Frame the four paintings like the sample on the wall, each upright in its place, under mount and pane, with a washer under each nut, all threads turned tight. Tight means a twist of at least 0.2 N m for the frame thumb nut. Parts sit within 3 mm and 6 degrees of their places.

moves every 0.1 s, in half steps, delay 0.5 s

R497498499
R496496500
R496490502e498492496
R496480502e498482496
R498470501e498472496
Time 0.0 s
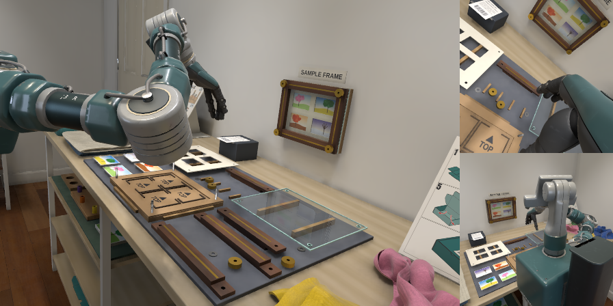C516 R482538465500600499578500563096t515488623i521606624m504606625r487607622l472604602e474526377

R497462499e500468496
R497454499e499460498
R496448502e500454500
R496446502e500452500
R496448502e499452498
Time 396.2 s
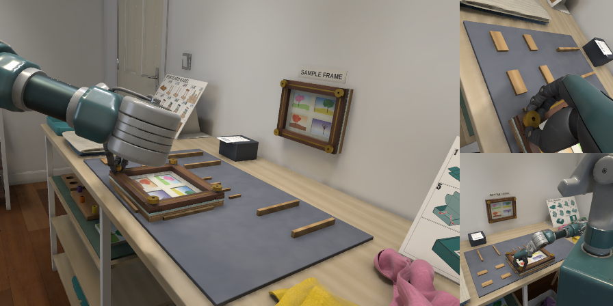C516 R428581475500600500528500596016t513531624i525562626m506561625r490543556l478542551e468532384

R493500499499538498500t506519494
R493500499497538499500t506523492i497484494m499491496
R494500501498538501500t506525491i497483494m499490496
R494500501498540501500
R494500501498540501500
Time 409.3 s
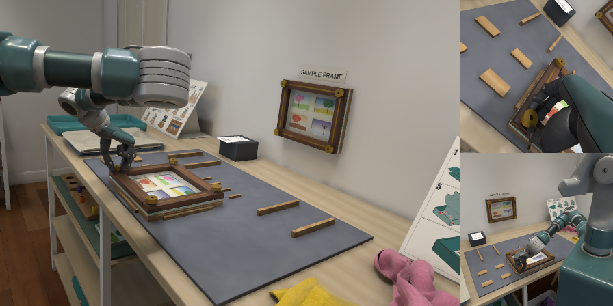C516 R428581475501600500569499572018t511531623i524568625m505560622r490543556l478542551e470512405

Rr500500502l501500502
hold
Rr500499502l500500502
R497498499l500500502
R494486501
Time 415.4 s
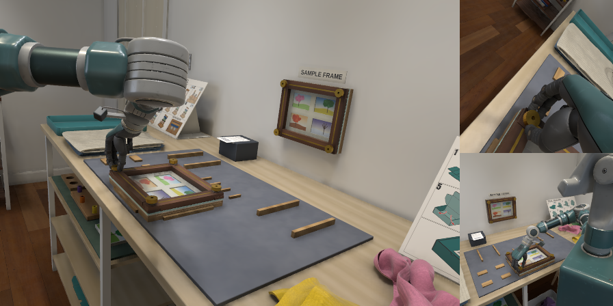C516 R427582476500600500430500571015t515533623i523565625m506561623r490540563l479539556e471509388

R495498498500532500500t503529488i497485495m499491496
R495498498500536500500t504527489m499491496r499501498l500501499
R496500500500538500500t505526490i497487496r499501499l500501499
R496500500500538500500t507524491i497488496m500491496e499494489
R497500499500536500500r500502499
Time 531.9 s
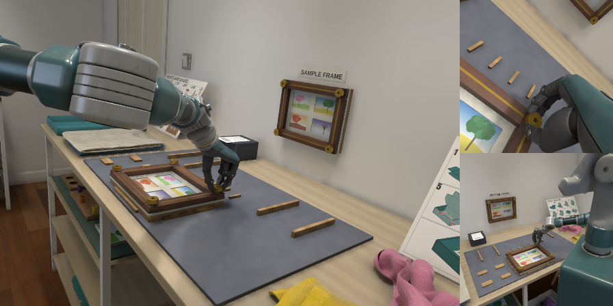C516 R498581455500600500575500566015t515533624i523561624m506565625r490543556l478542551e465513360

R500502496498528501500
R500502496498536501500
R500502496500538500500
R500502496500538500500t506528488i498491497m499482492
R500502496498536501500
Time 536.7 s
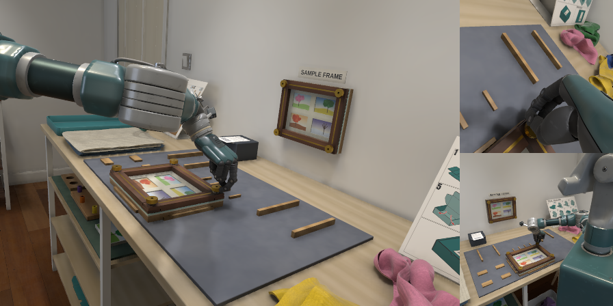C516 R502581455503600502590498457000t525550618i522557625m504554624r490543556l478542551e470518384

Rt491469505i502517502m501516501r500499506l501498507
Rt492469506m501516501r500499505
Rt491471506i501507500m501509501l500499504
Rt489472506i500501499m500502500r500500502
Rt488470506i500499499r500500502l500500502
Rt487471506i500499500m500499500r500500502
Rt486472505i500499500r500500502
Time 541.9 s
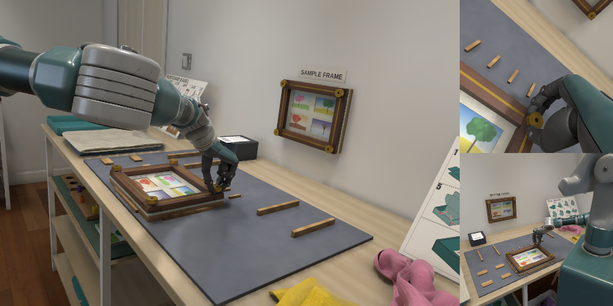C516 R498582455500600500577500564015t512532624i524560624m508565625r490541557l478542551e465513360

R501498497500530500500
R501498497500526500500
hold
R501498497t510530487
hold
hold
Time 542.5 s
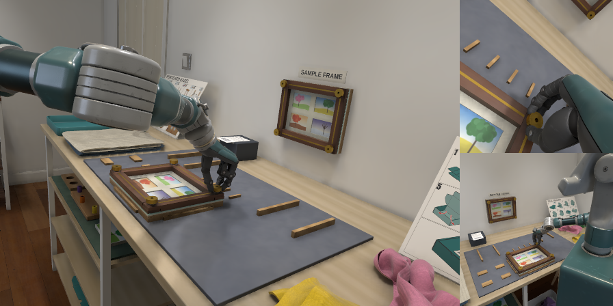C516 R498582455500600500579500561015t512532624i523560624m506565625r490543556l478542551e465513361

R500498496500512500500
R500498496500522500500
R500498496499520498500t511530487i497490497m500482492
hold
Ri497489496
Rt512530487
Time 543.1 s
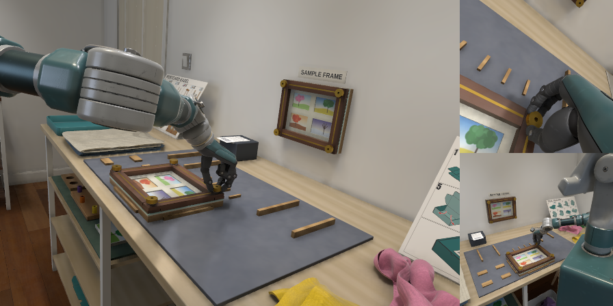C516 R498582455500600500585500552015t513533624i524561624m505565625r490543556l478542551e465514362

hold
hold
R497498499500500500500
Rt513530486m500482491
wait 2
R497498499500500500500
hold
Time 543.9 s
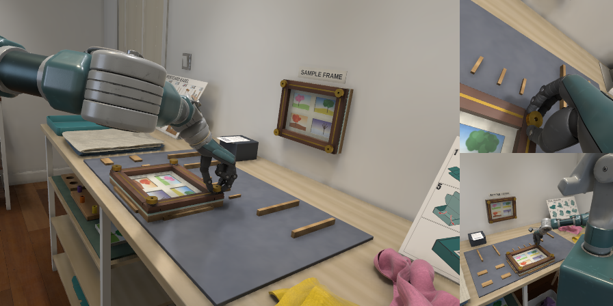C516 R498582455500600500590500544015t512533623i524561624m505565625r490543556l478542551e466514364

hold
Rt514530486i497488495
Rt510522492i498492497m501487494
Rt503506498i499498499m500496498
Rt500499500i500501500m500501500
Rt500499500i500501500
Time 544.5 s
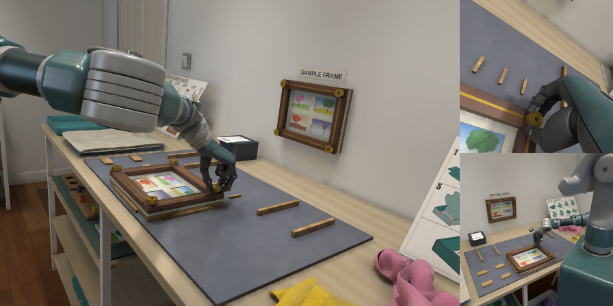C516 R498582455500600500589500545015t513533623i524561624m504565625r490543556l478542551e466514363

Rt501499500i500502500m500501500
Rt501498500i500502500m500502500
Rt501492500i500507500m500506500r500499502l500499501
Rt502490501i499510501m501507500r500498504l501498503
Rt502493501m502504500r500499503l501498505
Ri499503501m502500500r500499506
hold
Ri500499500r500500503l500500502
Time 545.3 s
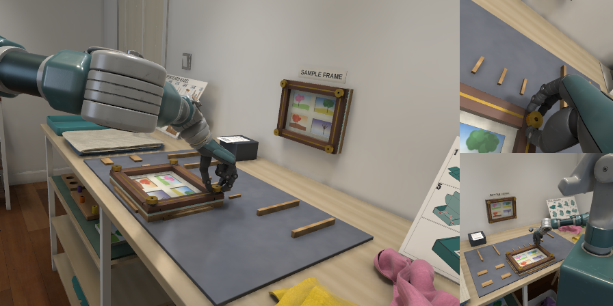C516 R498582455500600500590500544021t512530624i525564625m504568625r490543556l478542551e466514363

Rr500500502
Rr500500502l500500502
R497494499
R498478496500504500500r500500502l500500502
R496464502500500500500r500499501
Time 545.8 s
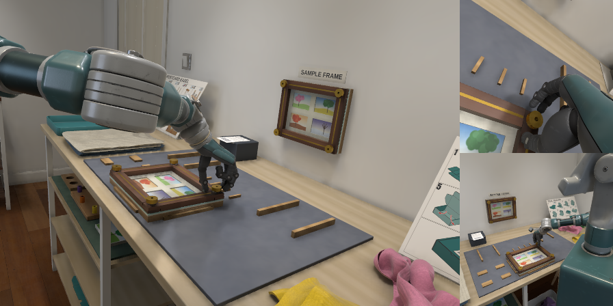C516 R498582455500600500590500544037t514521625i524573626m506573625r490541563l479540556e466514363

R477464526500484500500
R456474556500464500500
R440488579499452498500
R433494587499448498500
R429498589500446500500
R431498588500446500500
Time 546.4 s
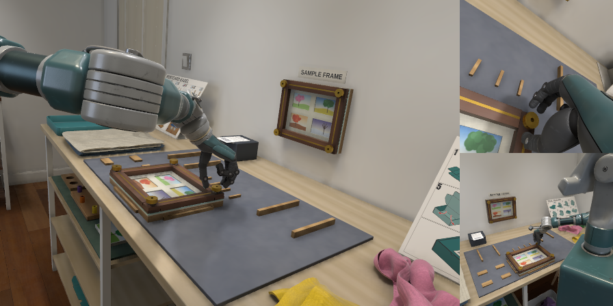C516 R498578455500600500590500544036t514521625i524572626m506572625r490541566l478539559e466514363

R431498588500446500500
R431498588500446500500e508510569
R433498587503448501500e506506573
R438498580502452499500
R451498561502462499500
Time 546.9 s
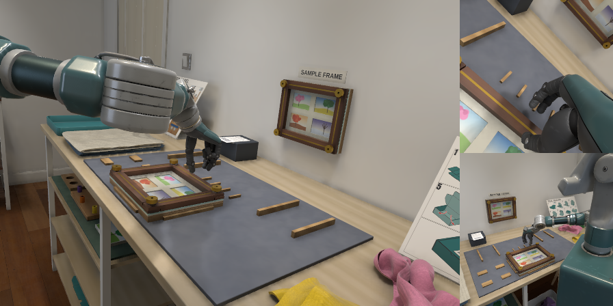C516 R484575474500600499566500575036t514521625i524572626m506572625r490540566l478540559e469516373

R466496540500474500500
R483496519501486502500
hold
R497500499502500499500
hold
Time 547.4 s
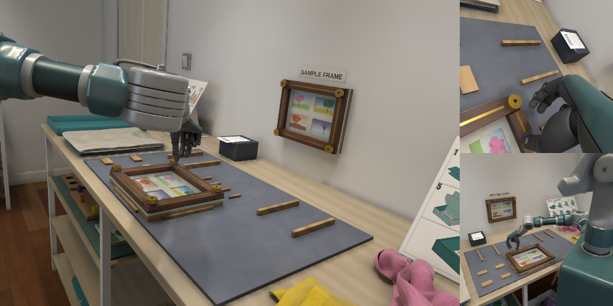C516 R468575497500600499525500597036t515521625i524572626m506572625r490540566l478540559e471519392

hold
hold
R491514500t501502500i500499500m500499500
R487526502i500498500
R487532502498500501500t500501500m500499500
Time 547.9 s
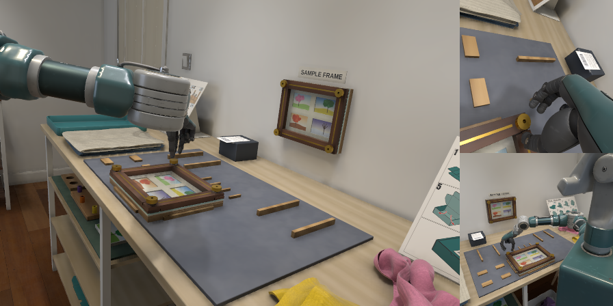C516 R464575502500600500513500599036t515521625i524572626m506572625r490540566l478540559e470520397

R494528501m500499500
R497518499
hold
hold
hold
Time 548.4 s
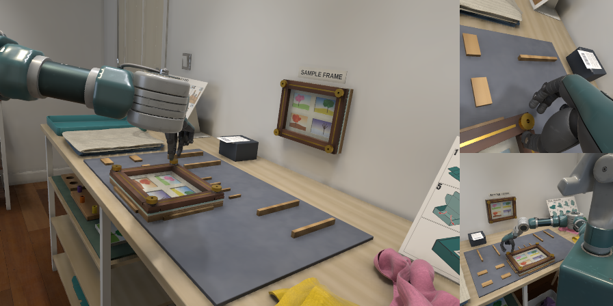C516 R463578502500600500513500599034t515522625i524572626m506572625r490540566l478540559e470521397

Rt500506500i500494500m500494500
Rt500511500m500490500
Rt500506500i500494500m500495500
Rt500505500i500494500m500499500
Rt501505498i499497499m500496498
Rt501515495i499494498m499491497r500500498l501500498
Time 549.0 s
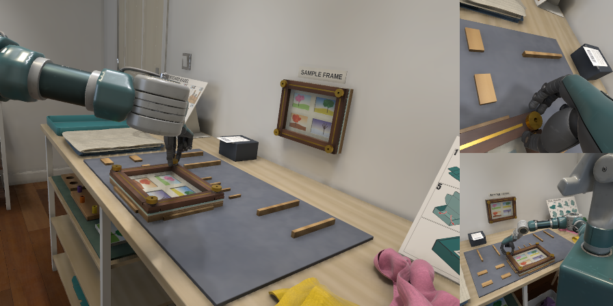C516 R463582503500600499513501599033t515523625i524570626m506571625r490540566l478540559e470523398

Rt502518494i499492497m499489496r500500497
Rr500500497l501500497
Rt501517494i499492497m500489496r500500497
Rr500500497l501500498
Rr500500497l500500498
hold
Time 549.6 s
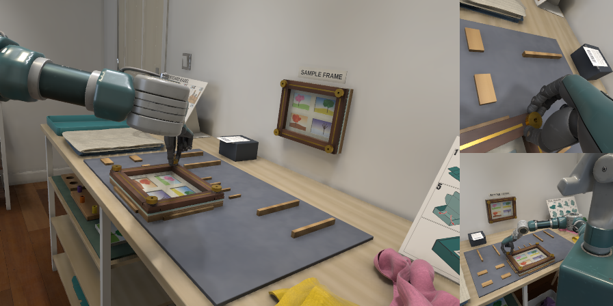C516 R463582503500600499513501599017t515531624i523563625m506565626r490540566l478539559e470523398

Rr500500497l500500498
hold
Rr500501498l500501498
R497496499
hold
Rr499501499l500501499
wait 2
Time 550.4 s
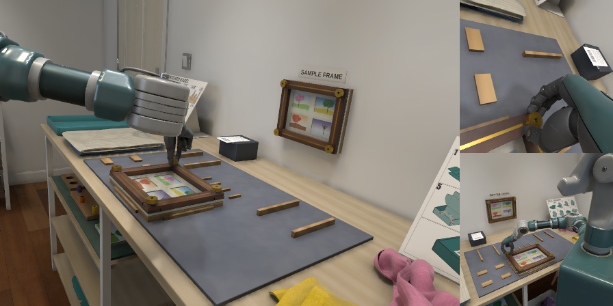C516 R463582503500600499513501599016t515532624i524561625m506564625r491540558l479540553e470523398

R498496501502512499500t500519493i498492497m500488495r500501499
R500496500502526499500t500520493i498491497
R500496500500532500500r500502499l500500499
R500496500500534500500t502523491i498491497m499486494
R502496499500534500500t504526490i498490497m498484493
R502496499500532500500t505529488i498489496m498483492
R502496499499522498500t507529488
Ri499491496
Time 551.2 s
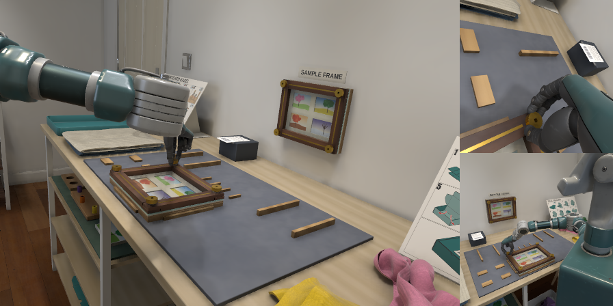C516 R463582503500600500522500598016t515532624i524561625m507564626r490542556l478541552e470523398

Rt509527489i499492497
hold
Rt508525491i498494498m499484493
Rt508524491
R501496497500504500500t508527489i498492497m499482492
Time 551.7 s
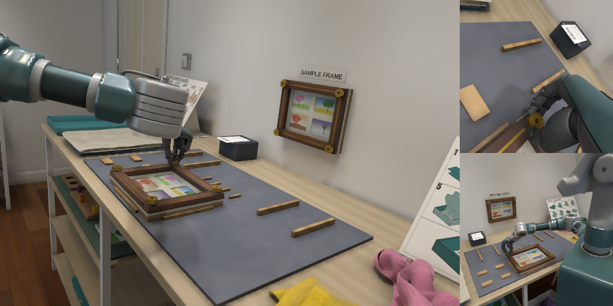C516 R462582503500600500545500589015t511532624i523559624m506565626r490543556l478541551e470524401

R503496496500516500500t509530487i498490496m500481491e501492506
R503496496500528500500
R503496496499524498500m499480491
hold
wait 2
R497498499500500500500t510530487m499479490
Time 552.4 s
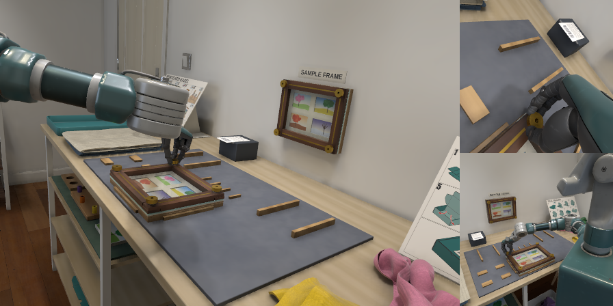C516 R462582503500600500549500587015t512532624i523559624m506565626r490543556l478541551e470524401

hold
hold
hold
R497498499500500500500
hold
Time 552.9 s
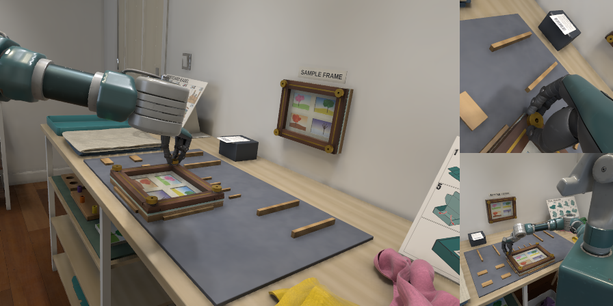C516 R462582503500600500557500582015t512532624i523559624m506566626r490543556l478541551e469524403

Rt511530487
hold
Rt508522492i499493498m499485494
Rt502507498i500498499m500495498
Rt500499500i500501500m500501500
Rt500499500i500502500m500501500
Rt500499500m500501500
Rt500498500i500502500m500502500
Rt501493500i500507500m500506499r500499502l500499501
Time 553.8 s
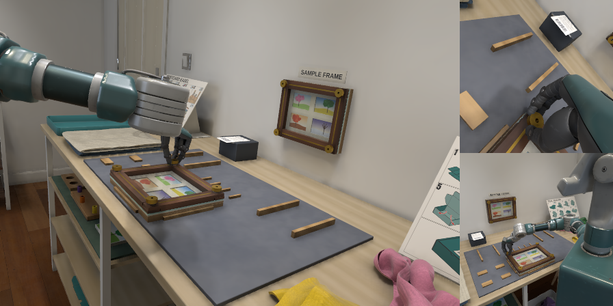C516 R462582503500600500556500583015t513532624i523559624m507566626r490543556l478541551e469524403

Rt502487500i500513501m499510499r500498504l500499504
Rt502484500i500518501m499513499r500497505l501498506
Rt502483500i500519501m500515500r500499506
Rt501483500i500518500m500516500l501500502
Rt501487500i500514500m500512500r500500504l500500502
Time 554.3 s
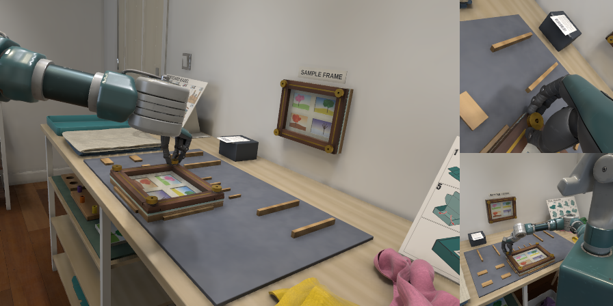C516 R462582503500600500557500582021t512529624i524562624m507569626r490543556l478541551e469524403

Rt500492500m500506500r500500502l500500502
Rr500500502
Rl501500501
Rl501500501
hold
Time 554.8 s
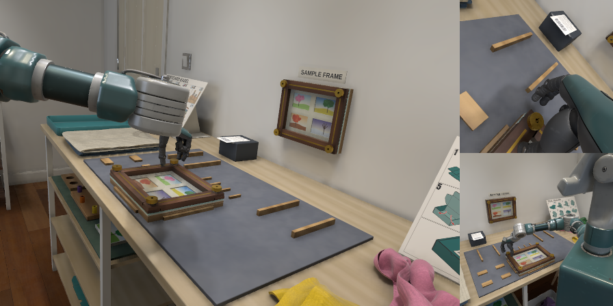C516 R462582503500600500557500582070t515505624i524589626m506591625r490541563l479540557e469524403

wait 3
R497494499
R501476497499504498500
R506456490499502498500
R510440475500494500500
R518436454500482500500
R527446427500470500500
R538458407500460500500
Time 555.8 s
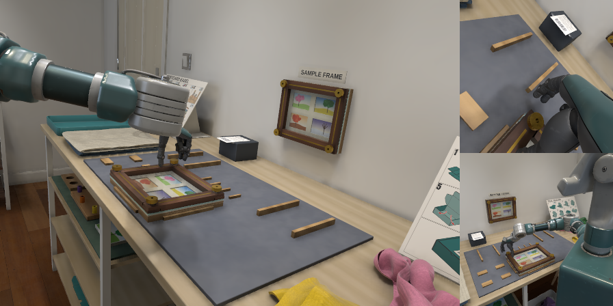C516 R462581503500600500557500582080t515499624i524594626m506594625r490541566l479539559e469524403

R542464398500456500500
R542464398500456500500
R541466399500454500500
R541466399500454500500
R542466398500454500500
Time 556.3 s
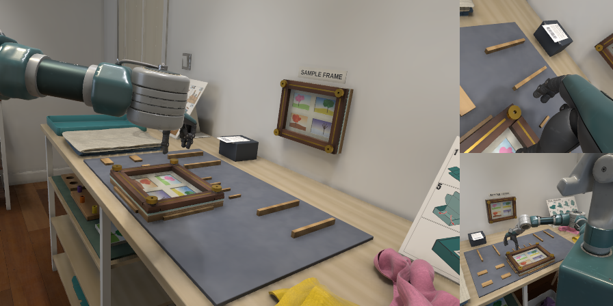C516 R466568495500600500548500588080t515499624i524594626m506594625r490541566l479539559e471518392

R542466398500456500500
R541466399500456500500
R537468405499458498500
R527474427499466498500
R517482452498476501500
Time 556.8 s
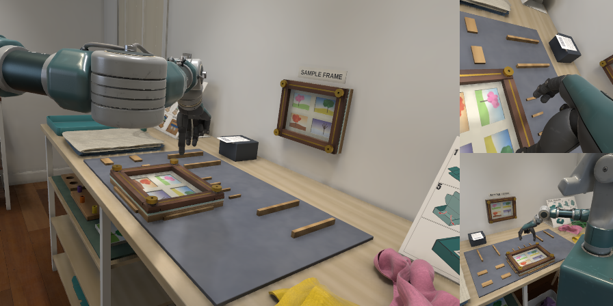C516 R477560468500600500511500599080t515499624i524594626m506594625r490541566l479539559e466512363

R507492477498488501500
hold
R496500497
R497498499
R497498499
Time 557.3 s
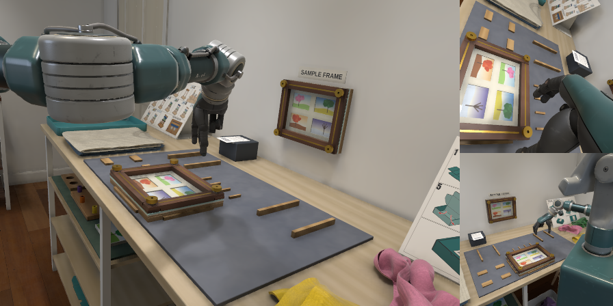C516 R488552444501600501475500597080t515499624i524594626m506594625r490541566l479539559e460508350

hold
hold
hold
hold
hold
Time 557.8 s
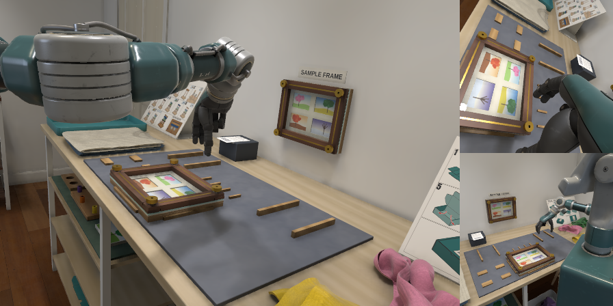C516 R489551441500600500470500596080t515499624i524594626m506594625r490541566l479539559e459508349

hold
hold
hold
hold
hold
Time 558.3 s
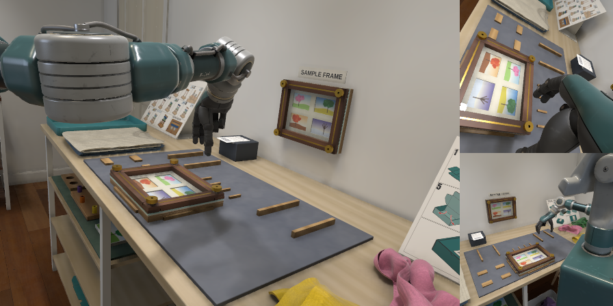C516 R489551441500600500470500596080t515499624i524594626m506594625r490541566l479539559e459508349

done
